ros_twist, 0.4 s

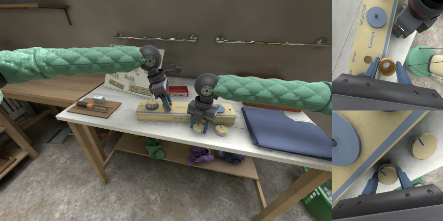R 603 -106 19, 0 0 -100, -50 -87 0, 50. L 643 32 111, 0 -35 -94, -100 -1 0, 45. Base. Camera 150 6 439, 81 6 -59, 8 -100 0

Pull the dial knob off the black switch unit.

right_twist: {linear: {x: 0.000, y: -0.001, z: -0.008}, angular: {x: 0.00, y: 0.00, z: 0.00}}
right_gripper: {position: 0.041}
left_twist: {linear: {x: -0.081, y: -0.002, z: -0.138}, angular: {x: -0.01, y: 0.00, z: 0.00}}
left_gripper: {position: 0.035}
cmd_vel: {linear: {x: 0.000, y: 0.000}, angular: {z: -0.002}}
